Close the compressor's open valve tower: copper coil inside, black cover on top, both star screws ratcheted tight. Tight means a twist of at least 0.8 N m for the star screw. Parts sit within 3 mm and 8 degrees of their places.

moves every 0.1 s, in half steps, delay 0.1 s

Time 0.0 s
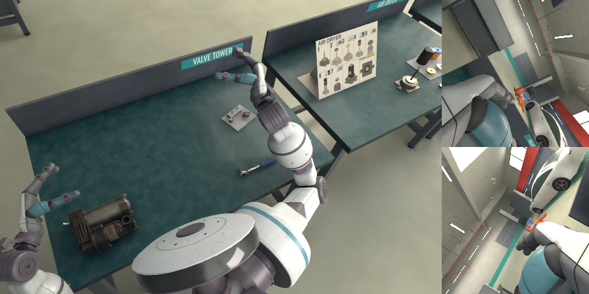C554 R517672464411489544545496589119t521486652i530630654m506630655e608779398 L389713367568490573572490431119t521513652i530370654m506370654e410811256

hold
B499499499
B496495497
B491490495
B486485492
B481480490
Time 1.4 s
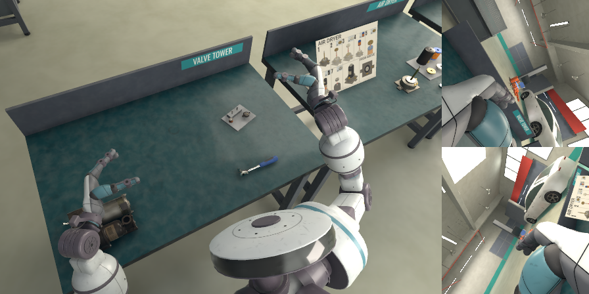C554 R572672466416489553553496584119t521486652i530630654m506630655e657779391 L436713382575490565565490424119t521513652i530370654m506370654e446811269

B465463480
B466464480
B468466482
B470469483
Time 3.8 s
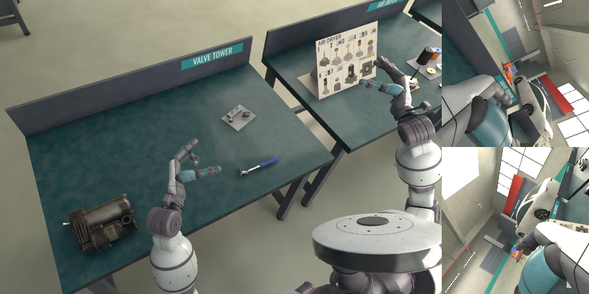C554 R643672459423489563564496577119t521486652i530630654m506630655e718779375 L497713393583490555555490417086t521514652i522371653m508443600e493811280

Lm500501495
hold
hold
L501500502
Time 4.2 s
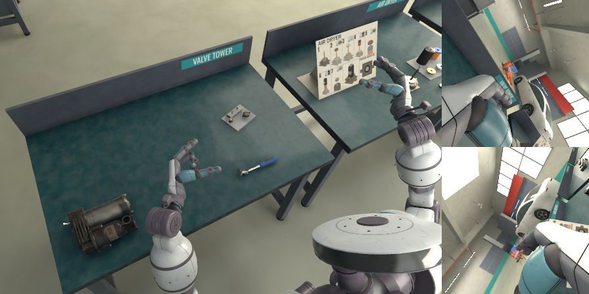C554 R643672460423489563564496577119t521486652i530630654m506630655e718779375 L497713394583490555555490417085t521514652i522371653m508446593e493811280

L505500506498502501500
L509500514
L515500521496504501500
L520500528496506501500
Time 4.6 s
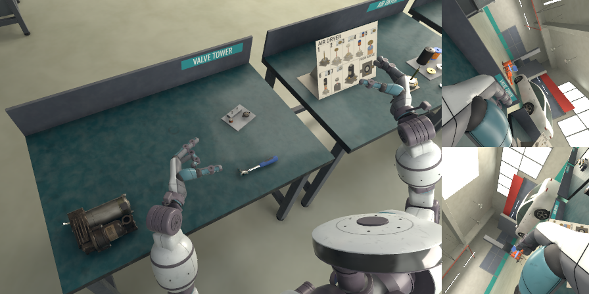C554 R643672459423489563564496577119t521486652i530630654m506630655e718779375 L499713395583491555554489416085t521514652i522371653m508446593e492810281

L524500535494508502500
L529504541493508504500
L535502546491510505500
L541504550489510506500
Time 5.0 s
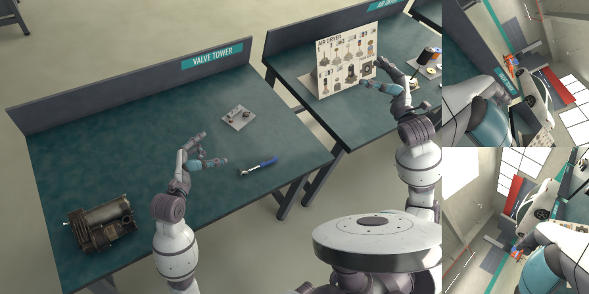C554 R643672459423489563564496577119t521486652i530630654m506630655e718779375 L505714403587495550549486414085t521514652i522371653m508446593e490807287

L544504554488510507500e476468543
L550506558486512509500e474464544
L554508559485512510500e475458549
L558510561485512513500e476456553
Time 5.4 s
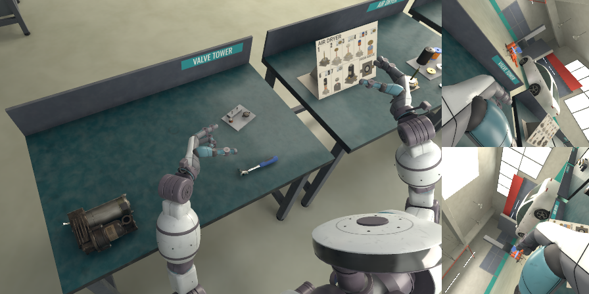C554 R643672459423489563564496577119t521486652i530630654m506630655e718779375 L515715415591503542542480411085t521514652i522371653m508446593e486800297

L561514561483512514500e478452555
L562518563481510515500e476446556
L562522563481510518500e476442556
L559526560481508521500e476438556
